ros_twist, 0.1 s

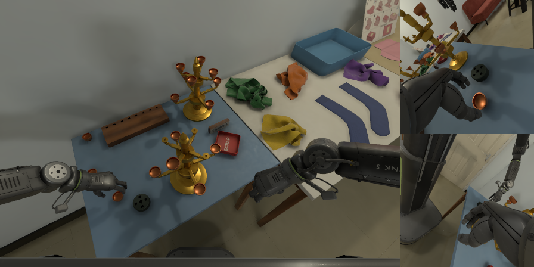R 293 -180 182, 0 0 -100, -26 97 0, 20, tips 13 23 105, 20 56 105, 5 56 106, -8 34 55, -18 33 50. L 339 307 68, 0 0 -100, -27 96 0, 54, tips 13 -5 105, 20 -72 105, 5 -72 105, -8 -34 55, -18 -33 50. Base. Head 0 54. Camera 126 1 728, 58 0 -81, 0 -100 0

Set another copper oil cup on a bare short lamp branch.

right_twist: {linear: {x: 0.000, y: 0.000, z: 0.000}, angular: {x: 0.00, y: 0.00, z: 0.00}}
right_gripper: {position: 0.021}
right_thumb: {thumb_x: 0.000, thumb_y: 0.000, thumb_z: 0.000}
right_index: {index_x: 0.000, index_y: 0.000, index_z: 0.000}
right_middle: {middle_x: 0.000, middle_y: 0.000, middle_z: 0.000}
right_ring: {ring_x: 0.000, ring_y: 0.000, ring_z: 0.000}
right_little: {little_x: 0.000, little_y: 0.000, little_z: 0.000}
left_twist: {linear: {x: -0.004, y: 0.005, z: -0.009}, angular: {x: 0.00, y: 0.00, z: 0.00}}
left_gripper: {position: 0.054}
left_thumb: {thumb_x: 0.000, thumb_y: 0.000, thumb_z: 0.000}
left_index: {index_x: 0.000, index_y: 0.000, index_z: 0.000}
left_middle: {middle_x: 0.000, middle_y: 0.000, middle_z: 0.000}
left_ring: {ring_x: 0.000, ring_y: 0.000, ring_z: 0.000}
left_little: {little_x: 0.000, little_y: 0.000, little_z: 0.000}
cmd_vel: {linear: {x: 0.000, y: 0.000}, angular: {z: 0.00}}
head: {pan: 0.00, tilt: 0.00}
